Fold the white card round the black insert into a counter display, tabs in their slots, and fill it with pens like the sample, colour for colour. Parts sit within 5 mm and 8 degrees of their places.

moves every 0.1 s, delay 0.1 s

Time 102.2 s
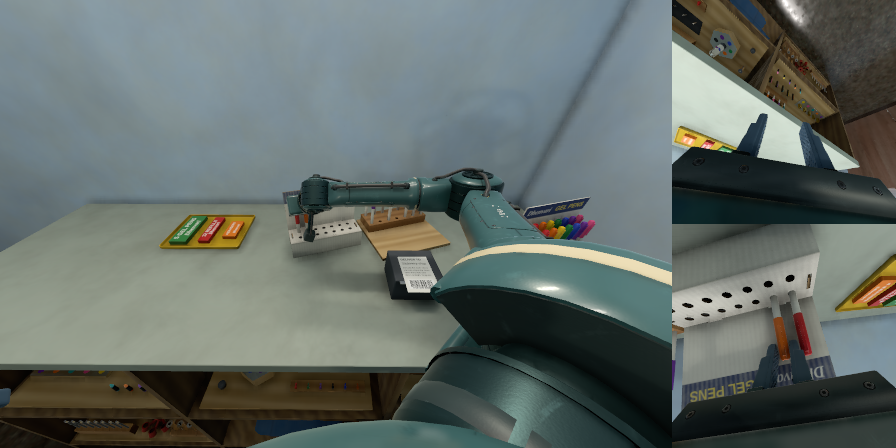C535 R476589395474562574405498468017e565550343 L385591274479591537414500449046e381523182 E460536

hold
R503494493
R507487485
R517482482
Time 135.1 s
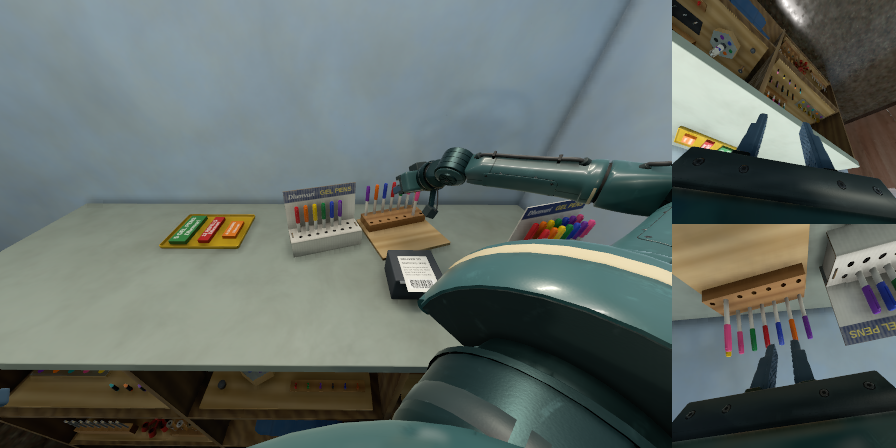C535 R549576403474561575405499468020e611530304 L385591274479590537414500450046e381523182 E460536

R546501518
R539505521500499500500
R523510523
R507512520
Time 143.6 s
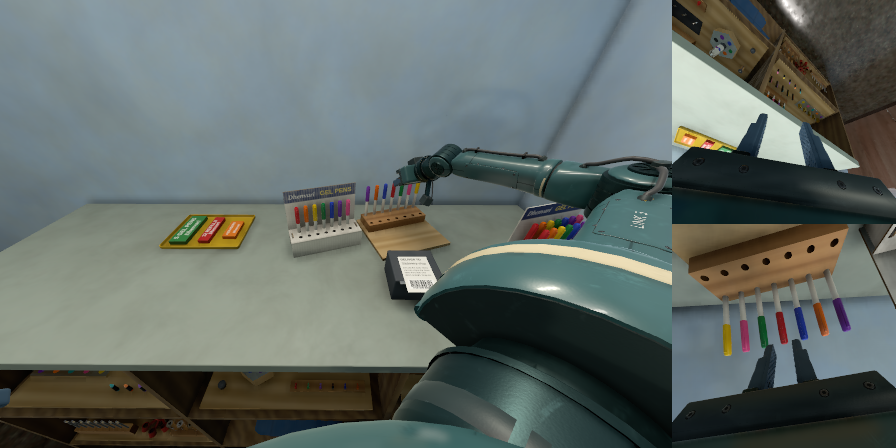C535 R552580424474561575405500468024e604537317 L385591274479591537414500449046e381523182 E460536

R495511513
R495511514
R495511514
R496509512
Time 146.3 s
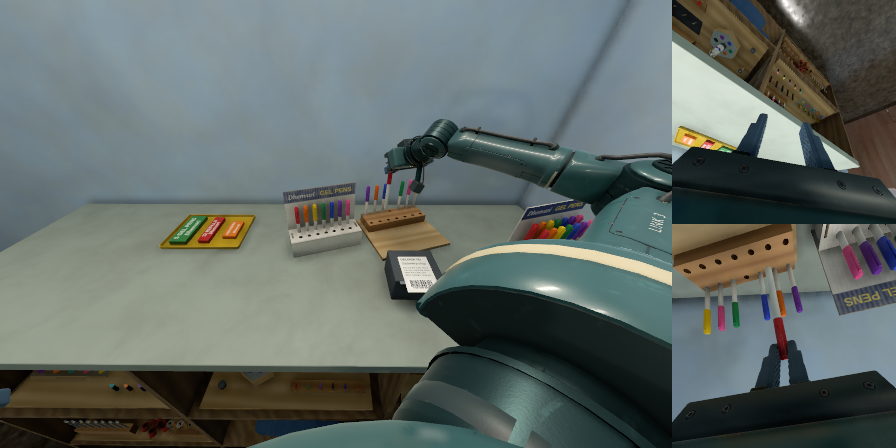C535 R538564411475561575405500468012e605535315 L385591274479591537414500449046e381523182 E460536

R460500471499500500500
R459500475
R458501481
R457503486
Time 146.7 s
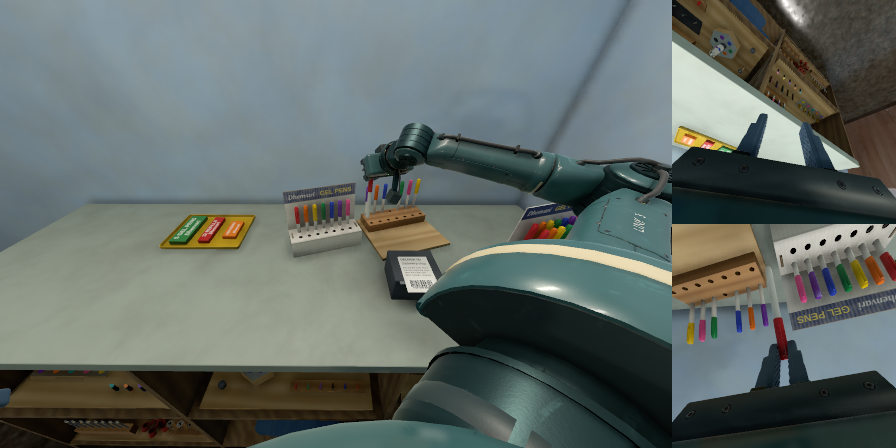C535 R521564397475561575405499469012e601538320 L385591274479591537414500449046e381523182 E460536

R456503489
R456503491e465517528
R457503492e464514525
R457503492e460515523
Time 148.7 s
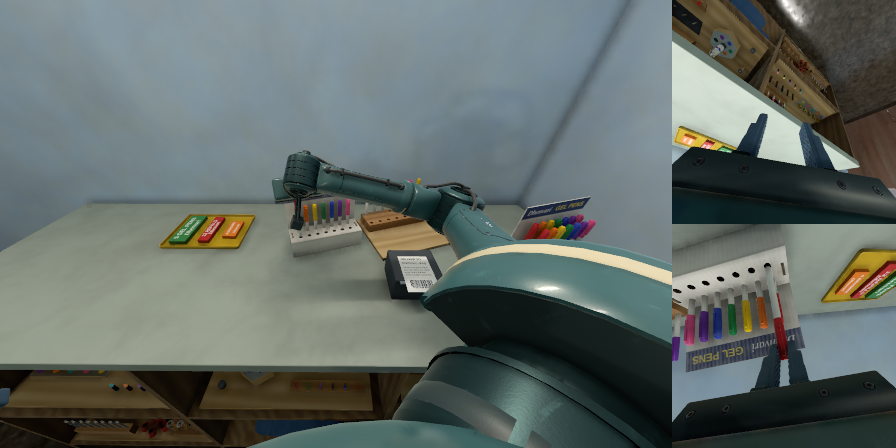C535 R472574387475562575405499469012e559558344 L385591274479591537414500450046e381523182 E460536

R500513500
R500516500
R501519500
R501521501
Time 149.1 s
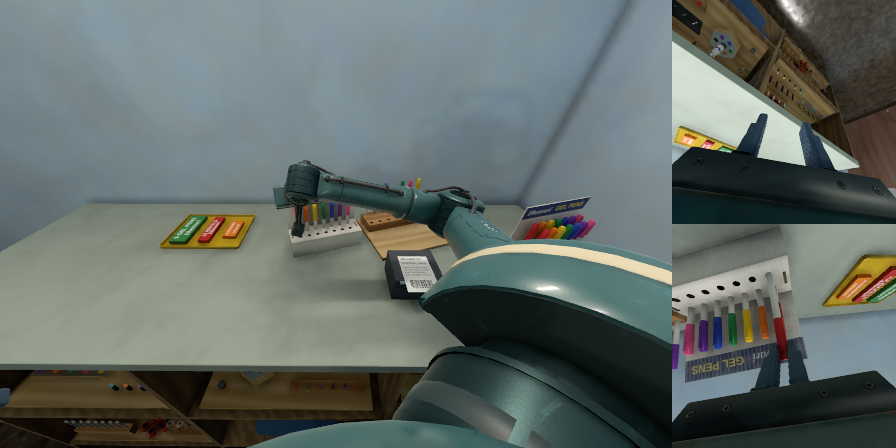C535 R472579387475562575405498469012e560560343 L385591274479591537414500449046e381523182 E460536

R501520501500500501500
R500517500500500501505e504503498
R500510500
R500503500
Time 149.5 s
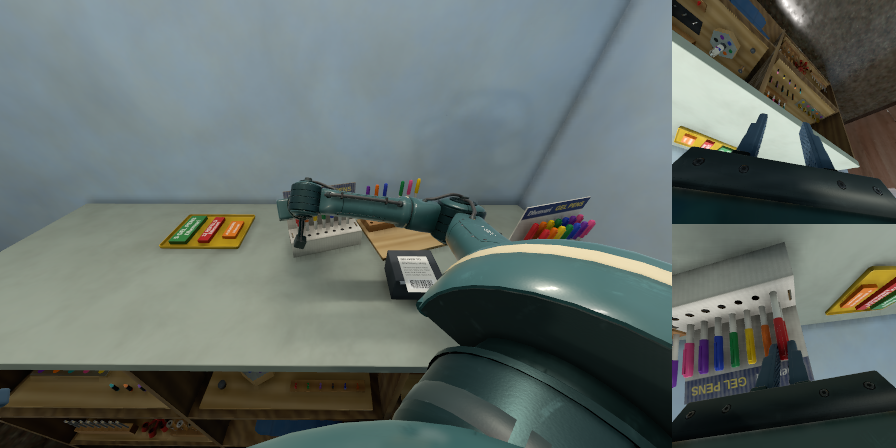C535 R472588387474562574405498469015e561563342 L385591274479591537414500450046e381523182 E460536

hold
hold
hold
R503492491
R508485484
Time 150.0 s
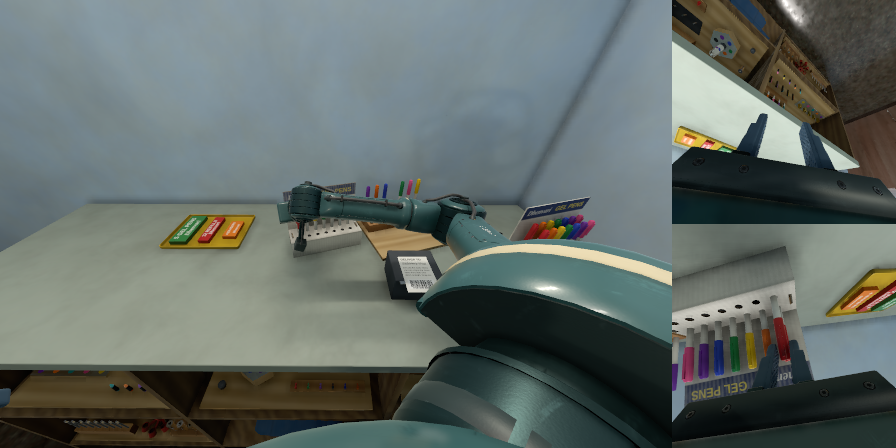C535 R472589387474562574405498469017e561563342 L385591274479591537414500449046e381523182 E460536

R520482485
R533484492
R544489503
R549493512
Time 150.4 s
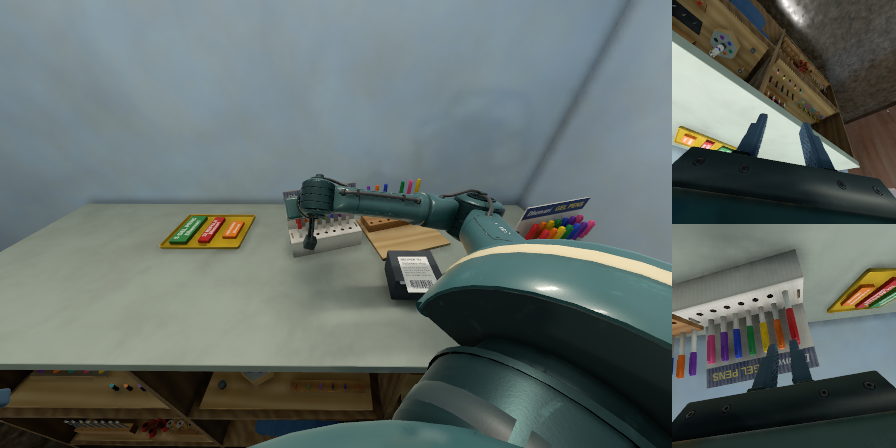C535 R481582382474561575405498469017e570559340 L385591274479591537414500450046e381523182 E460536

R552496516
R552496518
R551495519
R550495520500500500503
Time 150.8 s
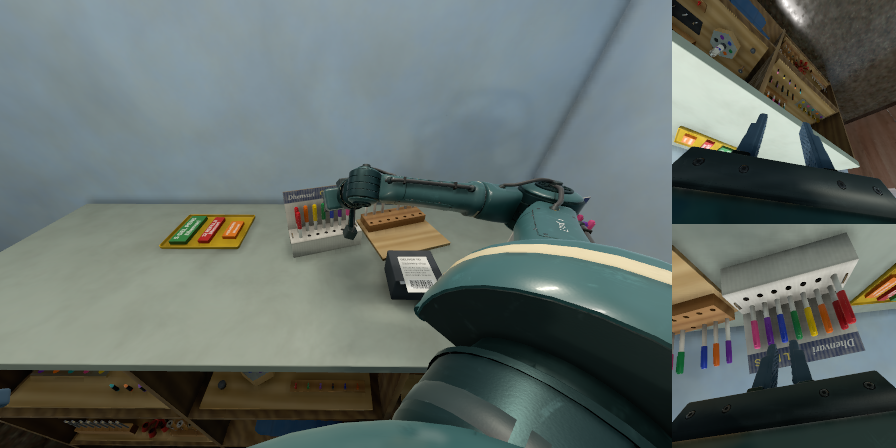C535 R503580388474561575405498469017e590548330 L385591274479591537414500450046e381523182 E460536

R549495523
R548494526500500500504
R543494527501500500500e514487482
R536494528501500499506
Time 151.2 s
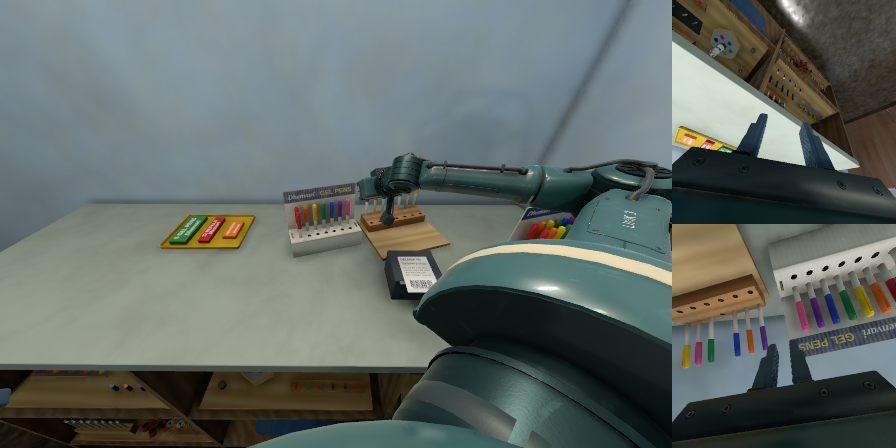C535 R524577399474561575405498468017e603536318 L385591274479591537414500450046e381523182 E460536

R527498530
R519503531501499499500
R508509528
R501512522
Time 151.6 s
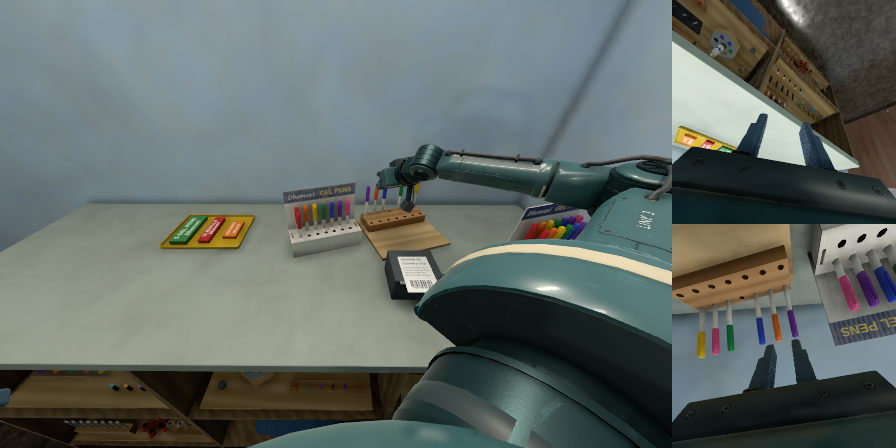C535 R536577412474560575405500468023e604536317 L385591274479591537414500450046e381523182 E460536

R498509513
hold
hold
hold
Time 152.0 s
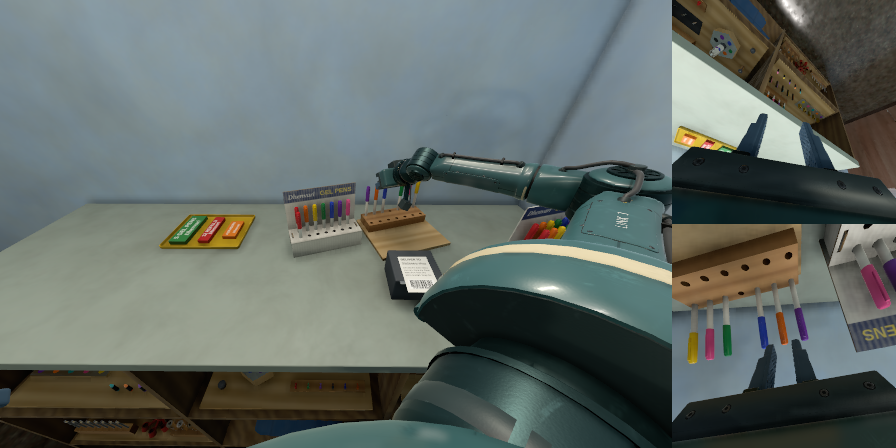C535 R536580418474560575405500467023e601539320 L385591274479591537414500450046e381523182 E460536

R498504505
R496508511
R495511514
R495511514
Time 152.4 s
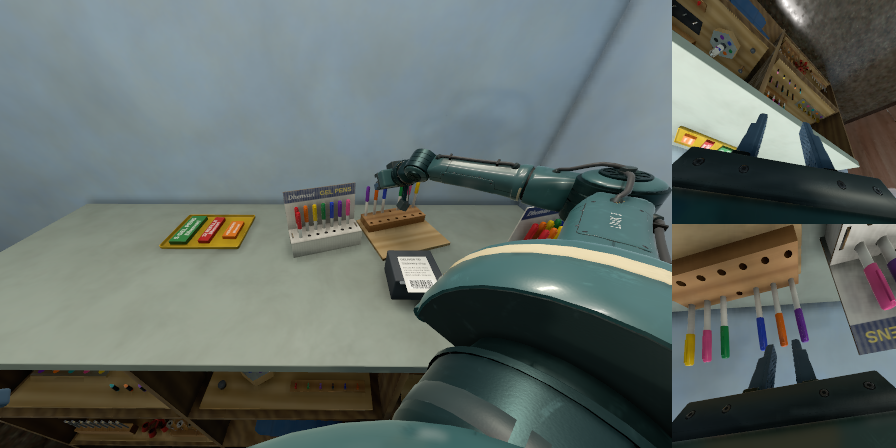C535 R536582420474560575405500467023e600541322 L385591274479591537414500450046e381523182 E460536

R495510513
R496509512
R498506507
hold
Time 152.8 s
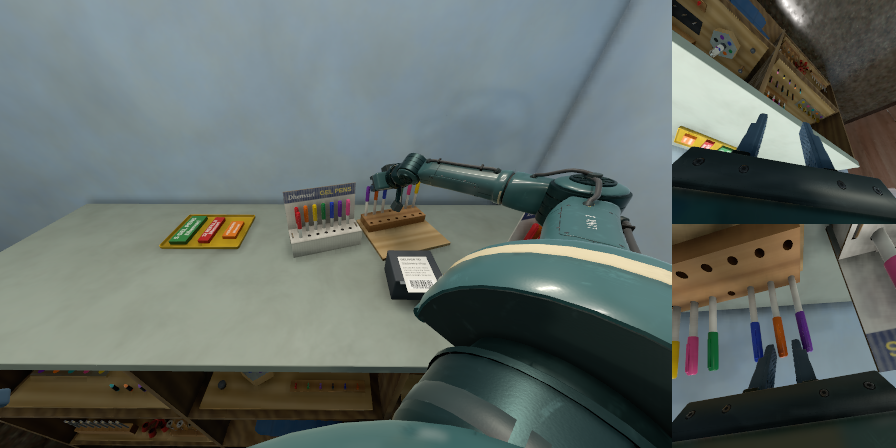C535 R533586426474560575405500467023e595545326 L385591274479591537414500450046e381523182 E460536

hold
R500499500499500500487
hold
hold
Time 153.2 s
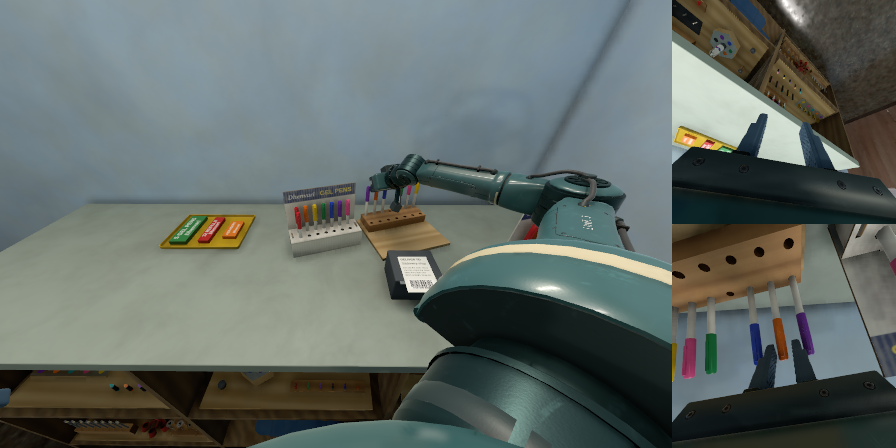C535 R533587427474561575405500468019e595545327 L385591274479591537414500450046e381523182 E460536

hold
hold
R500500500500500500497
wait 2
R500490500
R500479499
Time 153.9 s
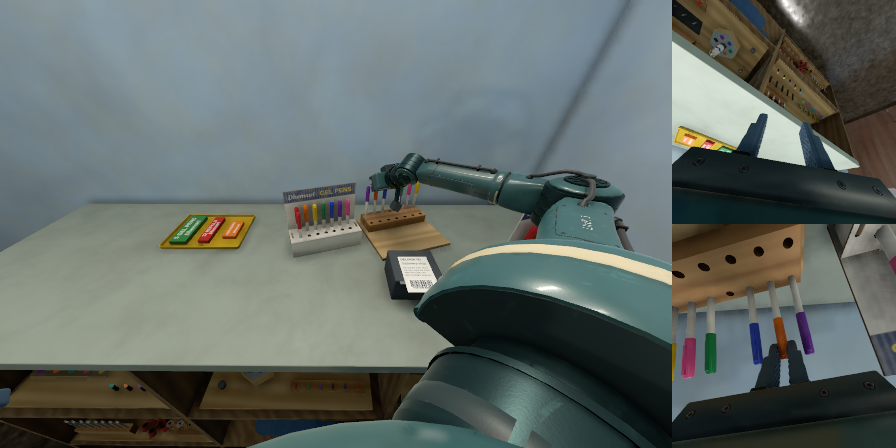C535 R533586427474561575405500468012e595545327 L385591274479591537414500450046e381523182 E460536

R499471499
R498469497
R498470492
R498474485
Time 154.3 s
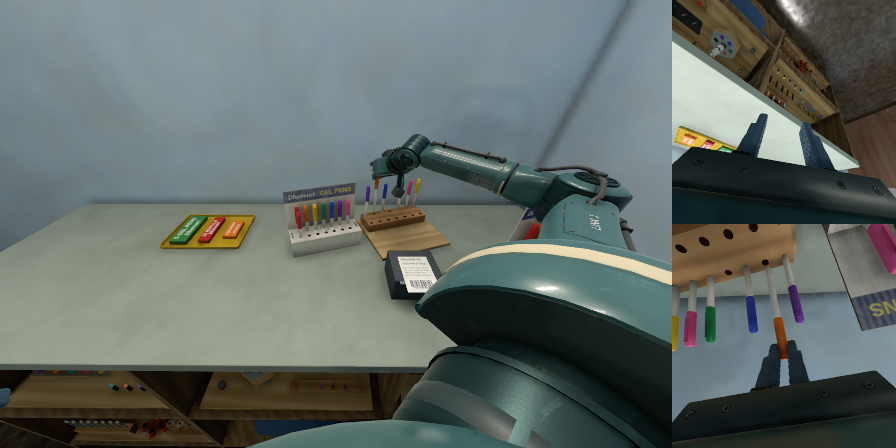C535 R533574426474561575405500468012e595544326 L385591274479591537414500449046e381523182 E460536

R496479475
R494484468500500501500
R492490467
R490495468499500500500
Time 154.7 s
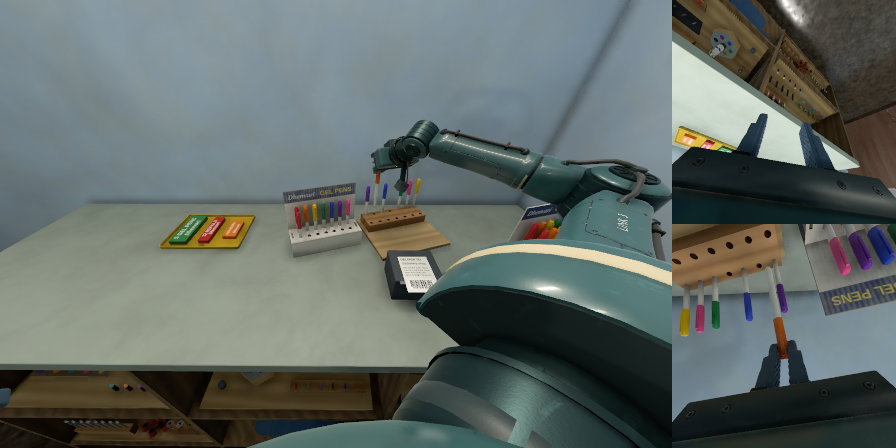C535 R531565414474560575405499468012e600540322 L385591274479591537414500449046e381523182 E460536

R483498467499501500500
R475499466499501501500
R467500470
R463501477499500500500
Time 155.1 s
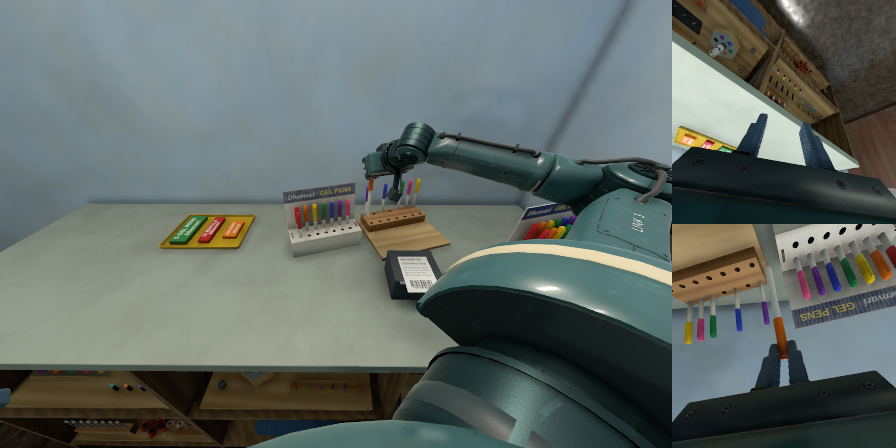C535 R523564399474561575405498469012e602538319 L385591274479591537414500449046e381523182 E460536

R460503485
R458503490
R458503492
R459503492
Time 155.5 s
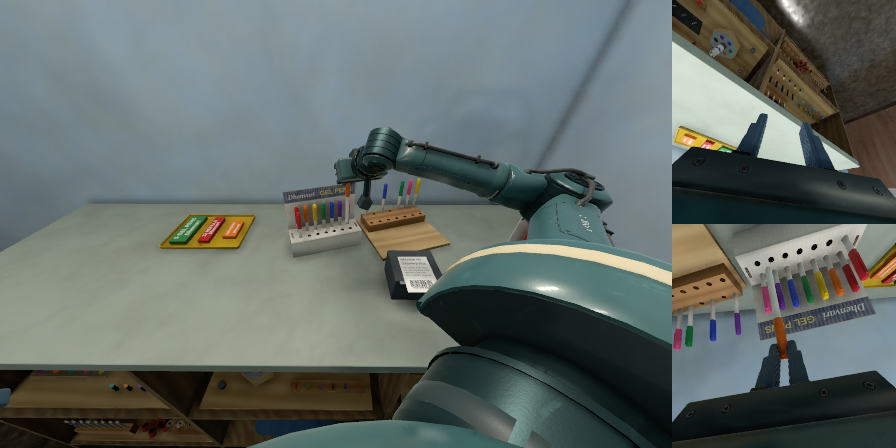C535 R505565393474562574405498469012e592545329 L385591274479591537414500449046e381523182 E460536

R459503493e463515522
R459504493e461511520
R461506494
R467509495
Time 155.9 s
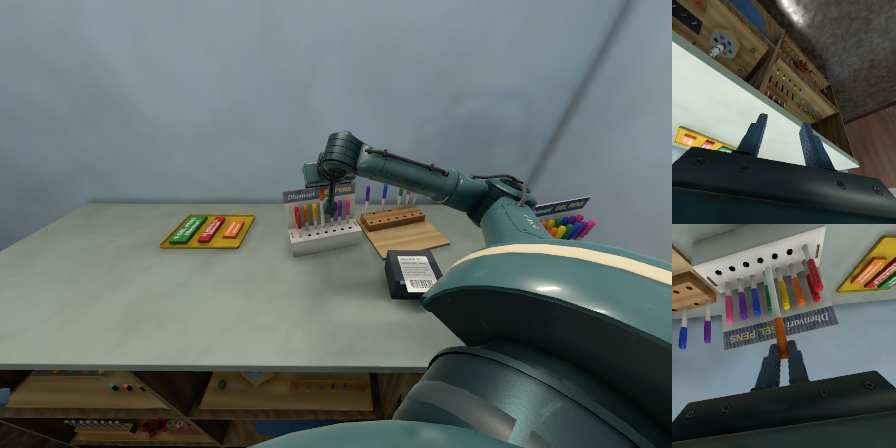C535 R487566389474562574405498469012e576552339 L385591274479591537414500449046e381523182 E460536

R478513497
R488515499
R495510500
hold
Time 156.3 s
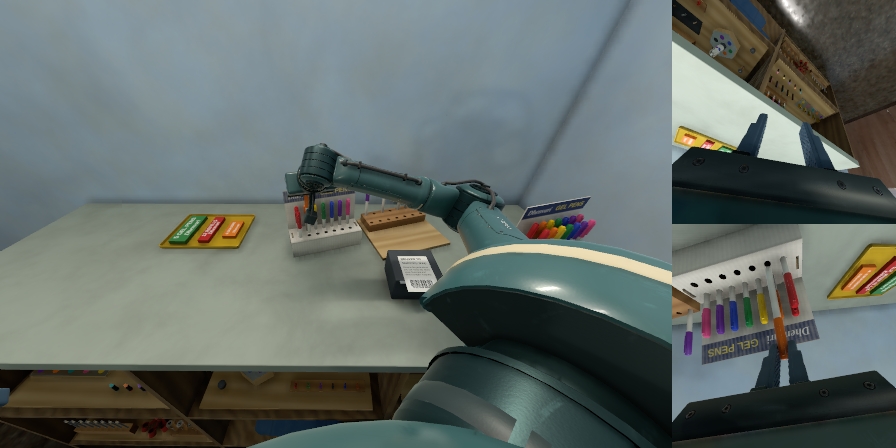C535 R479572388474562574405498469012e566556342 L385591274479591537414500450046e381523182 E460536

hold
hold
R500503502
R500506503
R500509503
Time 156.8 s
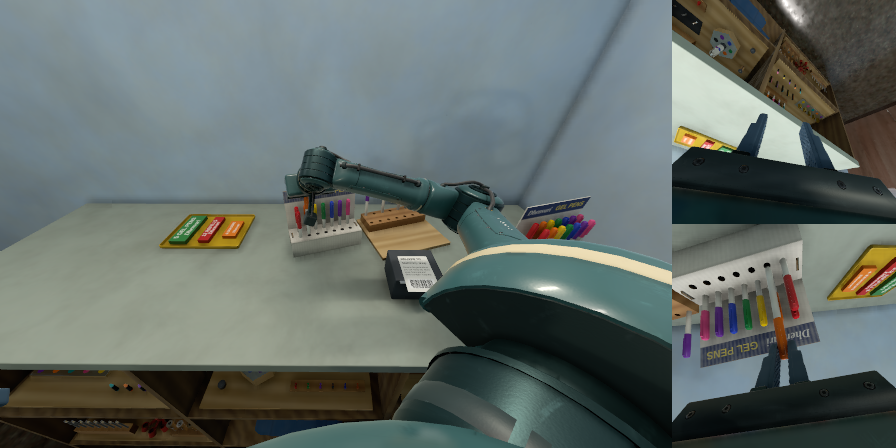C535 R479573389474562574405497469012e566557342 L385591274479591537414500450046e381523182 E460536

R500511501
R500514500
R500516500
R500519500
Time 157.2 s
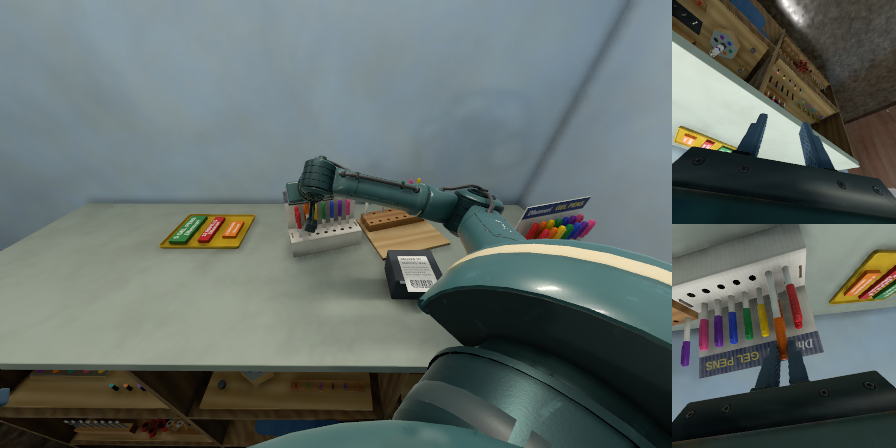C535 R478578389474562574405497469012e567558342 L385591274479591537414500449046e381523182 E460536

R500521500501500500500
R500520500
R500517500500500500505
R500510500
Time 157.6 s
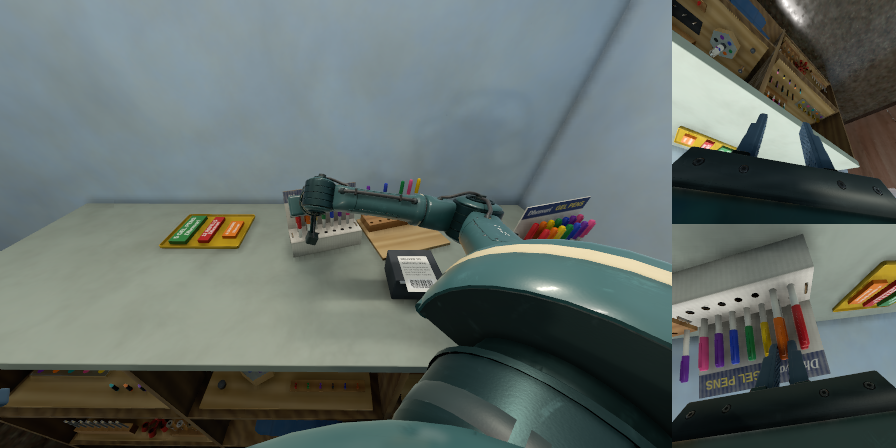C535 R478587389474561575405498469012e567561340 L385591274479591537414500450046e381523182 E460536

R500503500
hold
hold
hold
R502494492
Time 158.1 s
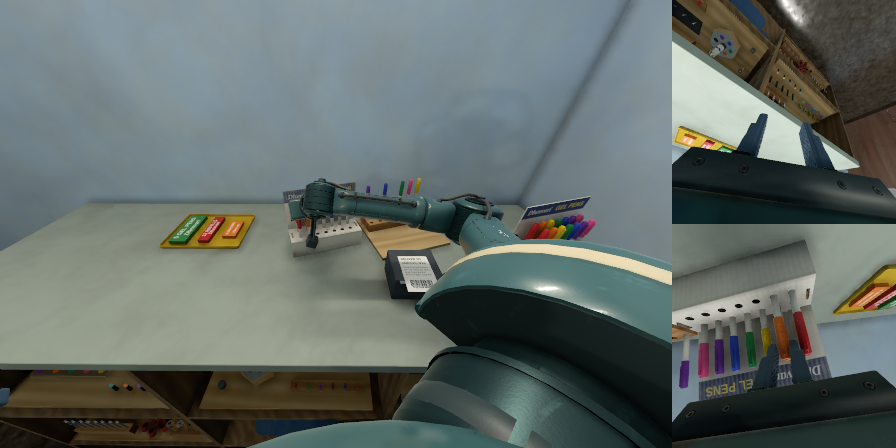C535 R478588389474561574405498469017e568562340 L385591274479591537414500449046e381523182 E460536

R507487485
R518482485
R529483489
R540488500
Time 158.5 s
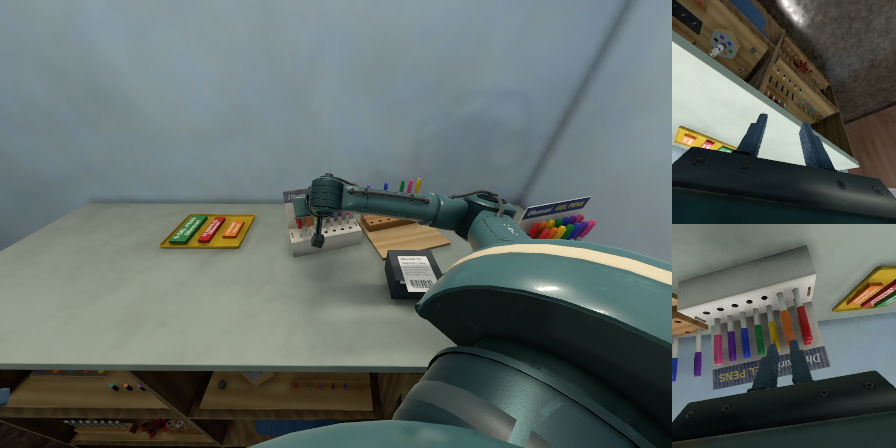C535 R484582384474561575405498469017e572560339 L385591274479591537414500450046e381523182 E460536

R546493511
R549495516
R548496517
R548495517
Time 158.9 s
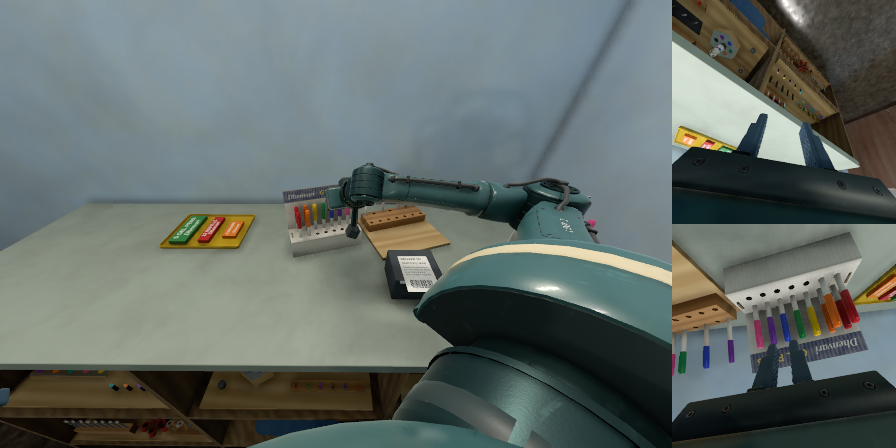C535 R504579388474561575405498469017e589550331 L385591274479591537414500450046e381523182 E460536

R548495518
R548496519
R548496520500500500503
R547497521e515482477
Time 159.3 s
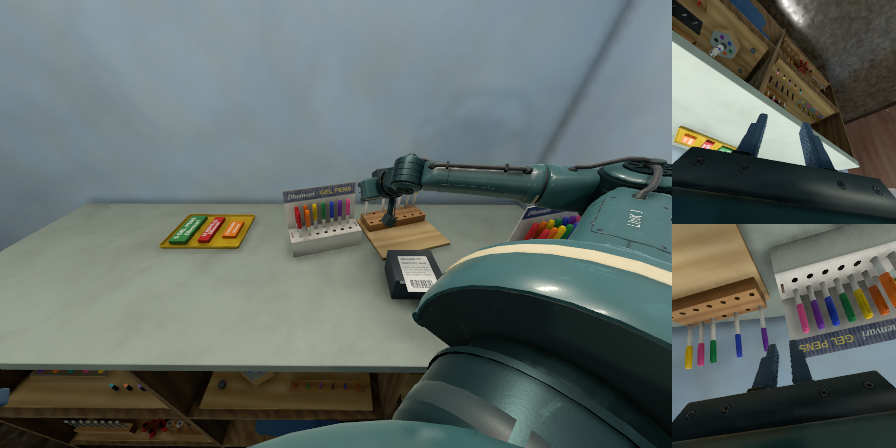C535 R525578397474561574405498468017e602536319 L385591274479591537414500450046e381523182 E460536

R546497522
R546496523
R546497524
R545497524501500500500
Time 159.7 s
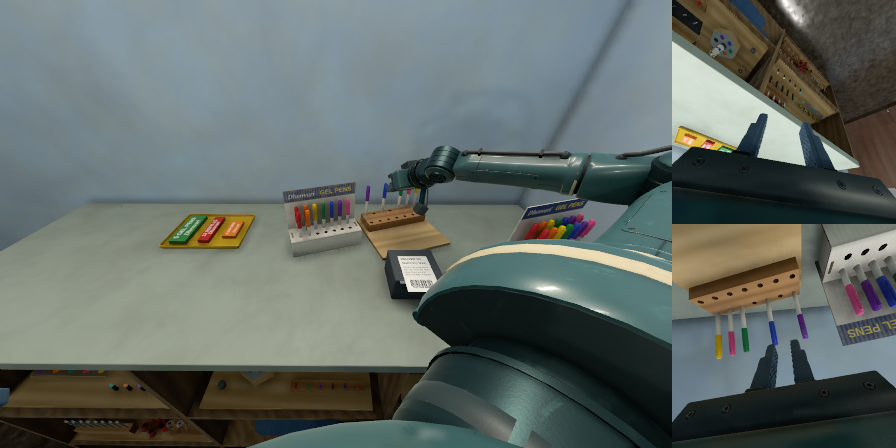C535 R545576407474561574405498468020e608529310 L385591274479591537414500450046e381523182 E460536

R545497524
R545497523501499499503
R544498524
R538502527
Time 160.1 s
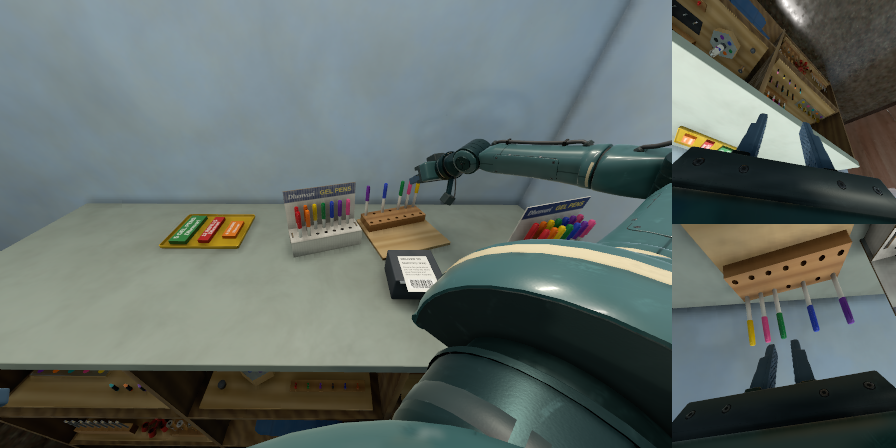C535 R565575418474561575405499468023e608526308 L385591274479591537414500450046e381523182 E460536

R530507529
R517511526
R505512520
R499508511
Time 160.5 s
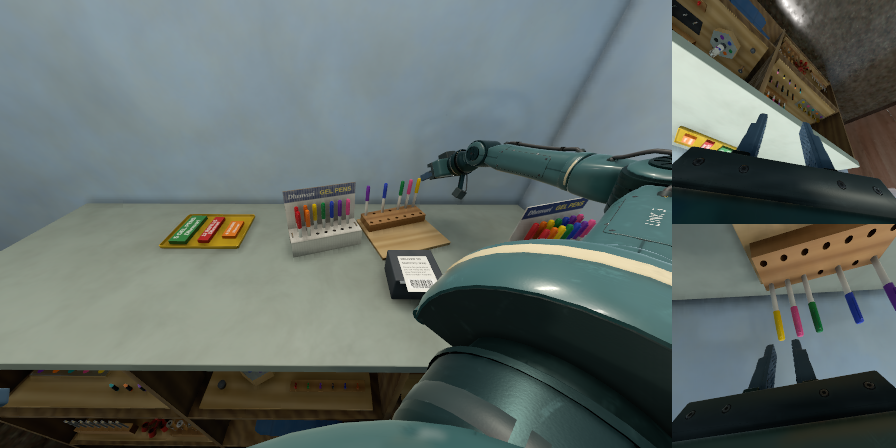C535 R576578430474561575405499468023e606533314 L385591274479591537414500450046e381523182 E460536

hold
hold
hold
R499504505
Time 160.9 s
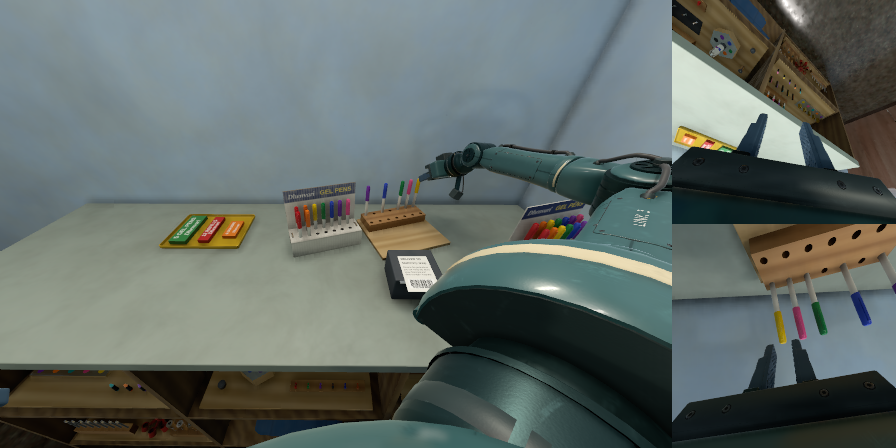C535 R575580431474561575405500468023e604535317 L385591274479591537414500449046e381523182 E460536

R498509511
R496512514
R496512514
R496511513500500499500
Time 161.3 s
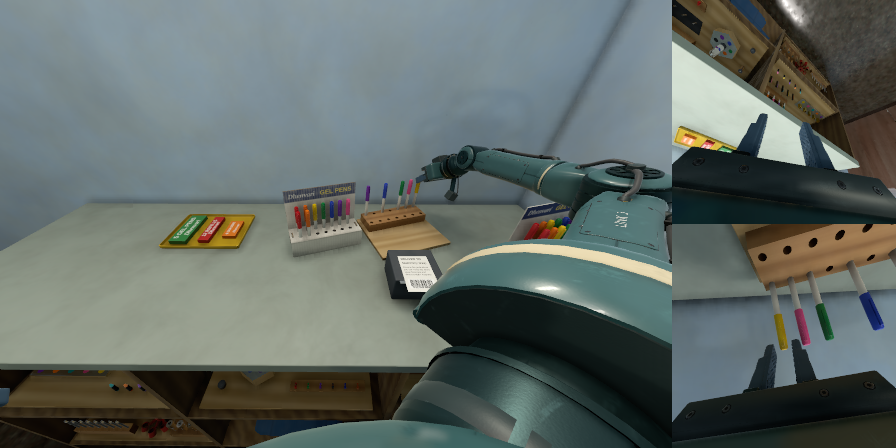C535 R574584436474561575405500468023e601539320 L385591274479591537414500450046e381523182 E460536

R496510512
R497506508
hold
hold
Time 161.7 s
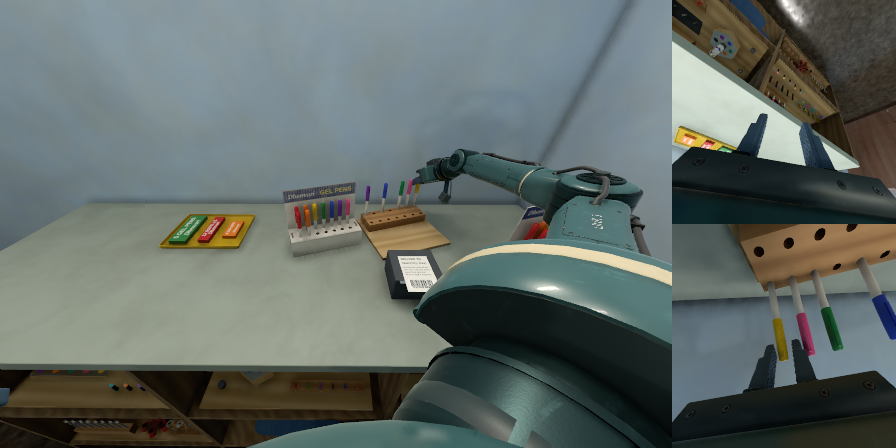C535 R573587440475561575405500468023e597543324 L385591274479591537414500450046e381523182 E460536

R500500499501500500487
hold
R500500500
hold
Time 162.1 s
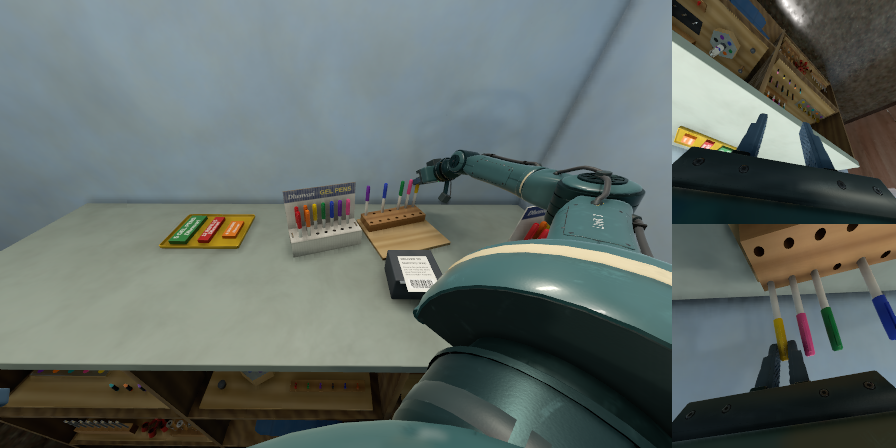C535 R573587440475560576405501468012e598543324 L385591274479591537414500450046e381523182 E460536

hold
R500500500500500500497
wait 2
R500489500
R500478500
R500471499
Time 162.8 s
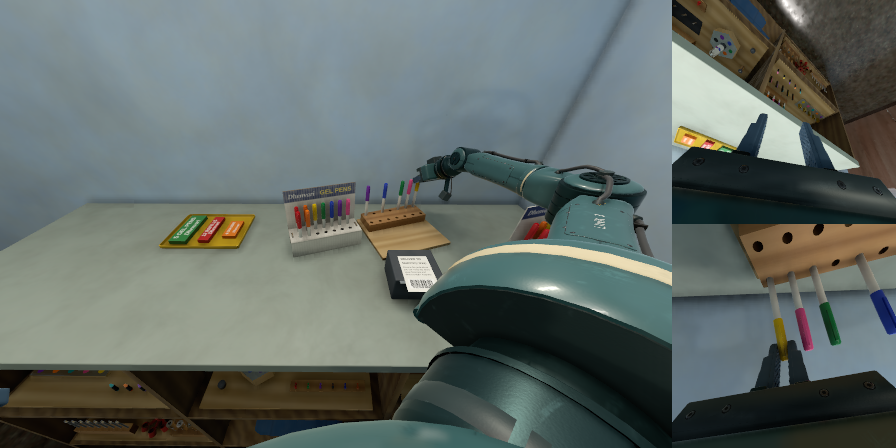C535 R573584440475560576405501468012e598543324 L385591274479591537414500450046e381523182 E460536

R499469498
R498471492
R496475484499500500500
R489480475
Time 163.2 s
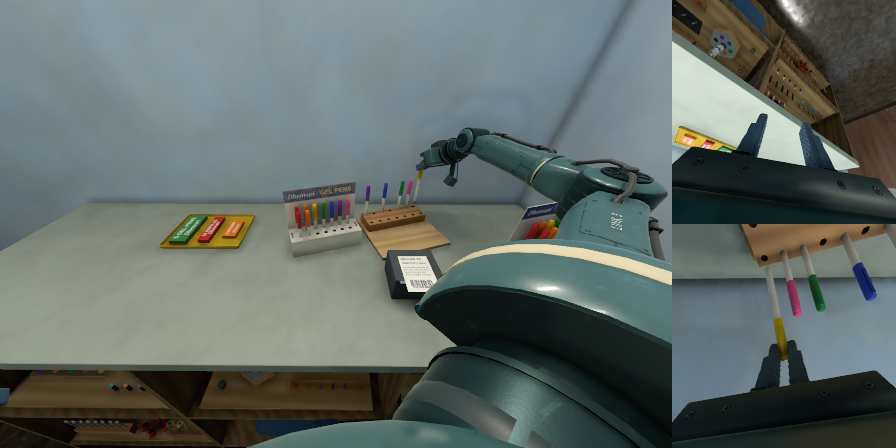C535 R572571437475561576405501468012e599540322 L385591274479591537414500449046e381523182 E460536

R480485470
R470492468500500501500
R463496468e509491486
R459498469
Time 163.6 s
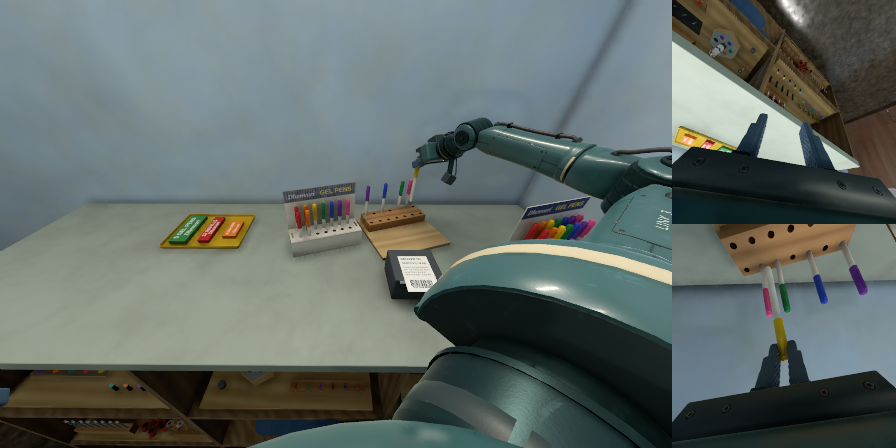C535 R562565424475561575405500468012e606533314 L385591274479591537414500449046e381523182 E460536

R459497469499501501500
R458499469
R458498469
R458498471
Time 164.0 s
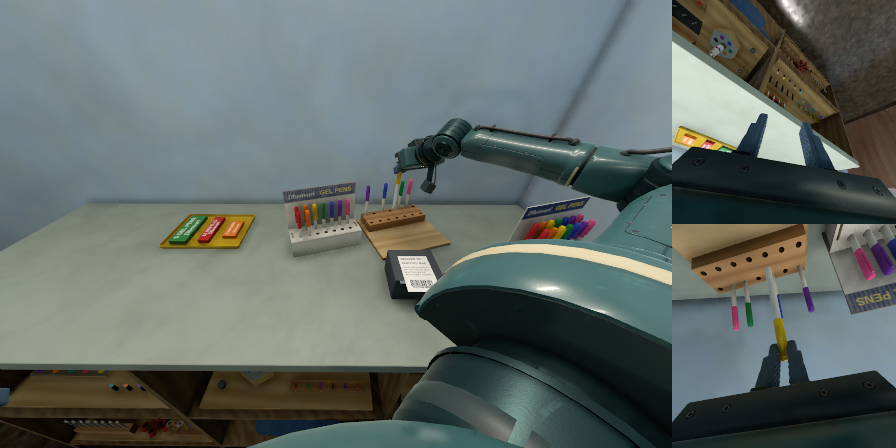C535 R544564410475561575405499469012e607531311 L385591274479591537414500449046e381523182 E460536

R458499474
R457500478
R457501481
R457502484
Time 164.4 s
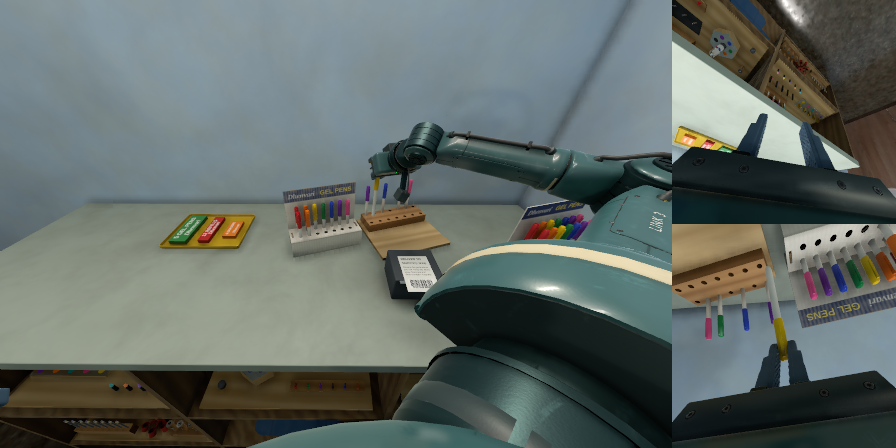C535 R526564399475561575405499469012e604535316 L385591274479591537414500449046e381523182 E460536

R457503488
R457503491
R458504493e469520527
R458504493
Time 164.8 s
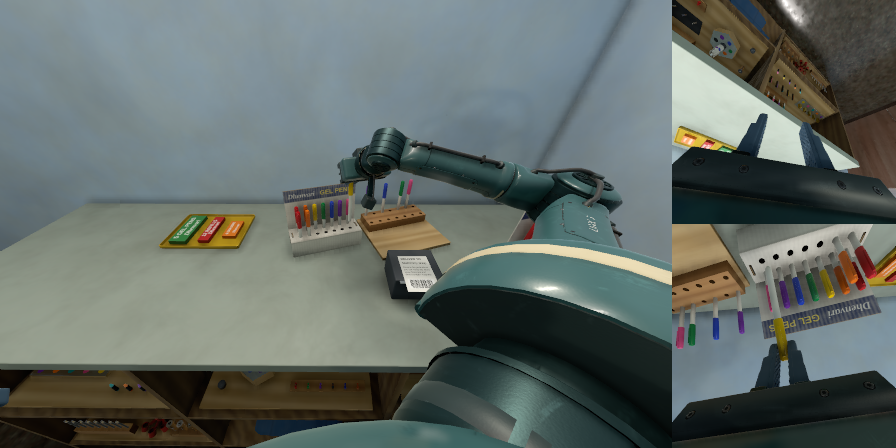C535 R507565394474561575405498469012e594544328 L385591274479591537414500449046e381523182 E460536

R459504494
R462507495
R466510496
R477514497
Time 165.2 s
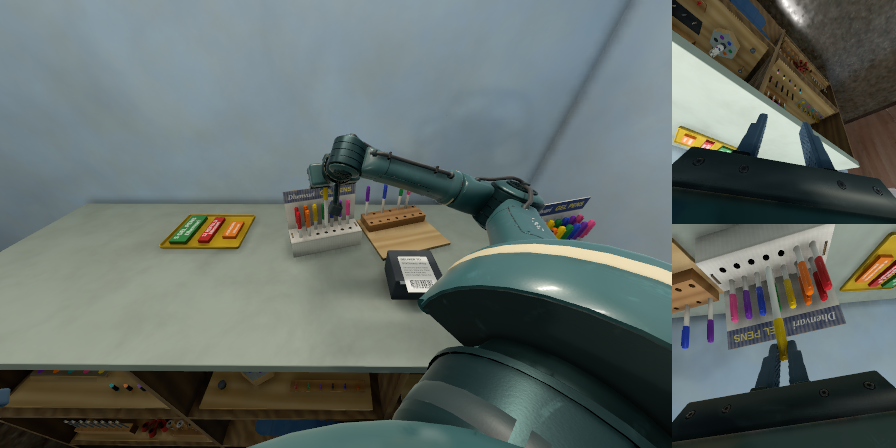C535 R490567391474561575405498469012e578552338 L385591274479591537414500449046e381523182 E460536

R488515499
R496510500
hold
R500500500
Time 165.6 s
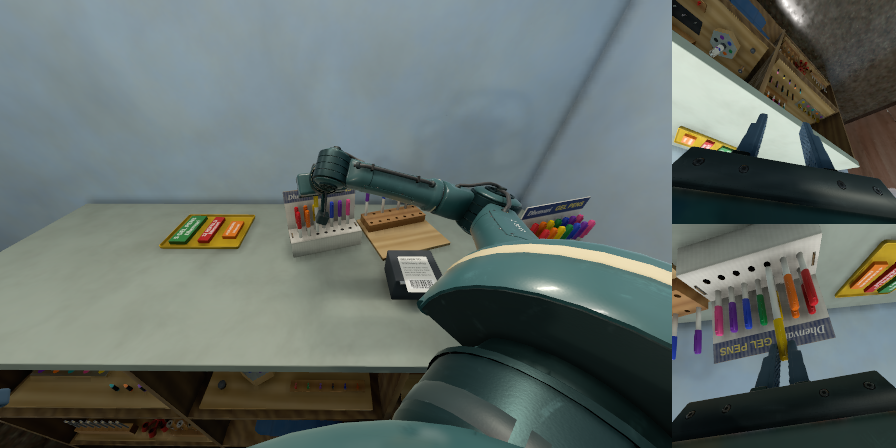C535 R485572390474561575405498469012e572556340 L385591274479591537414500450046e381523182 E460536

hold
R500501500
R500503502
R500507503
R499509502
R499511501
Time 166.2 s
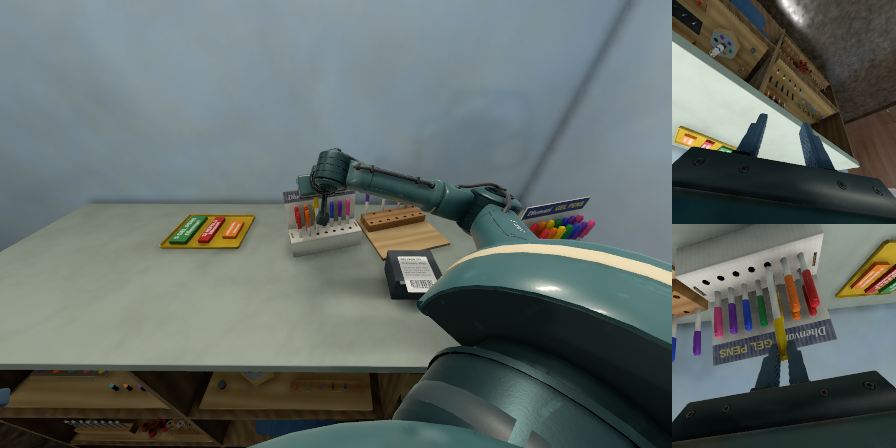C535 R485574391474561575405498469012e572557340 L385591274479591537414500450046e381523182 E460536

R500513500
R501516500
R500519500
R500521500
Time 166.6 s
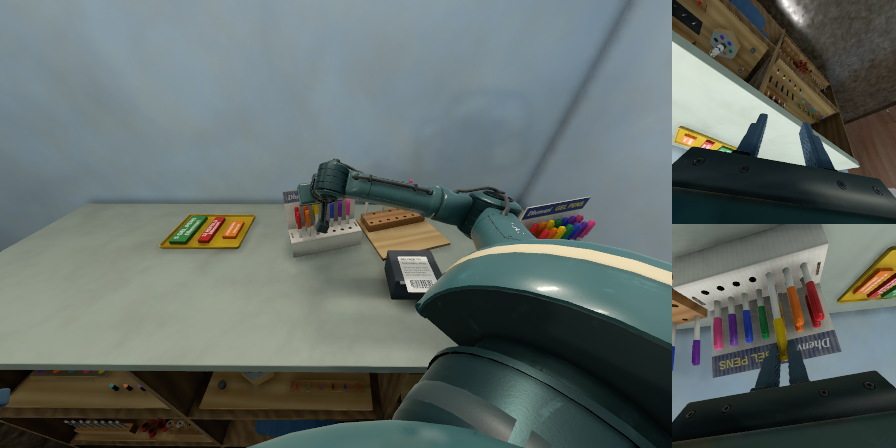C535 R485580391474561575405498469012e573558339 L385591274479591537414500450046e381523182 E460536

R500520500
R500517500501500500505
R500510500
Re502498500
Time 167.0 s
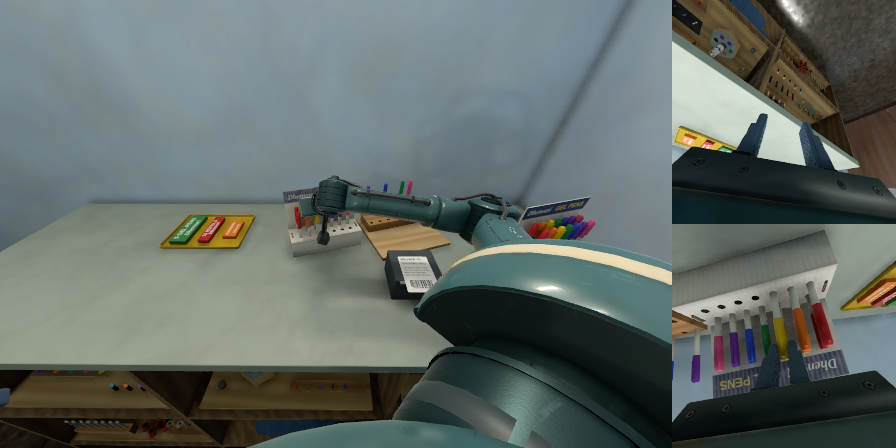C535 R485588391474560575405498469017e573561338 L385591274479591537414500449046e381523182 E460536

hold
hold
hold
hold
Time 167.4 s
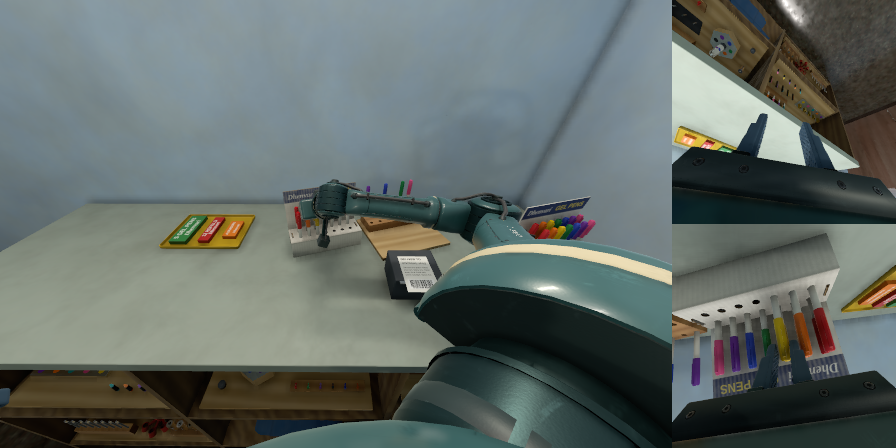C535 R485589391474560575405498469017e574561338 L385591274479591537414500449046e381523182 E460536

R503493492
R507487485
R517483484
R529482489
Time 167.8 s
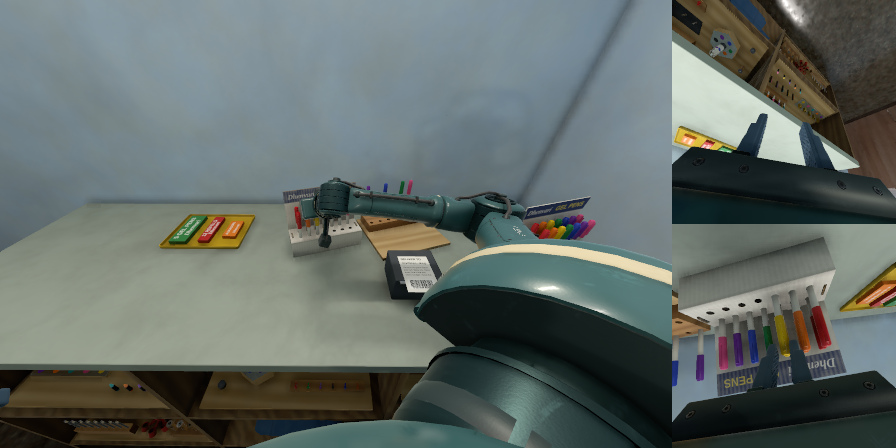C535 R486586388474560575405498469017e576559338 L385591274479591537414500450046e381523182 E460536

R540486501
R546492511499500500500
R548494517
R548494518
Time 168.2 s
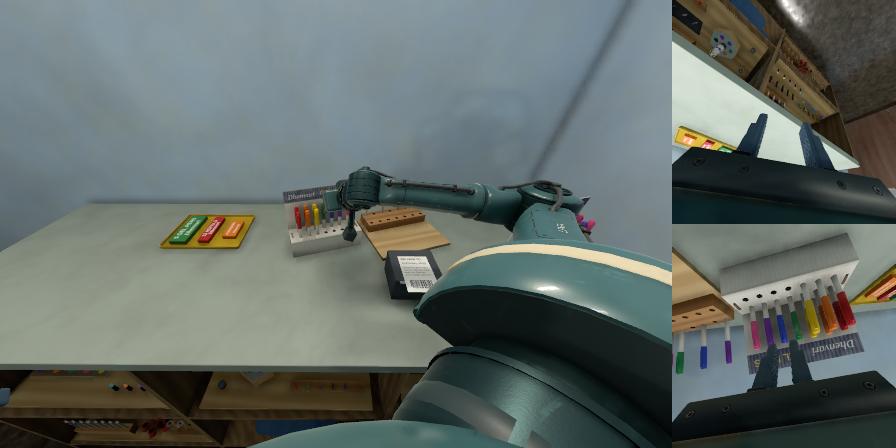C535 R502580388474561575405498469017e590549330 L385591274479591537414500450046e381523182 E460536

R548495519
R548495521500500500503
R547495522
R545495523
